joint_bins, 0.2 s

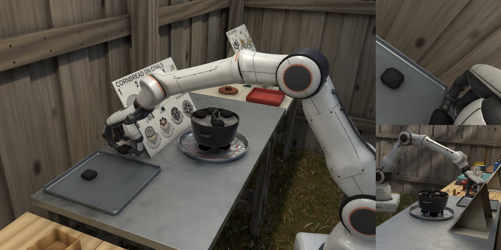R joints 24 28 83 -17 38 -6, 731 -296 58, -3 -7 -100, 91 -42 1, 24, tips 23 36 154, 24 97 155, 9 65 89, -15 60 79, -31 59 72. Torso joints 339. Base. Camera 428 708 638, 8 -90 -42, -99 -10 2

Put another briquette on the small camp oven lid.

129 122 119 127 146 118 16 128 128 128 128 128 128 128 128 128 128 128 128 128 128 128 128 128 128 128
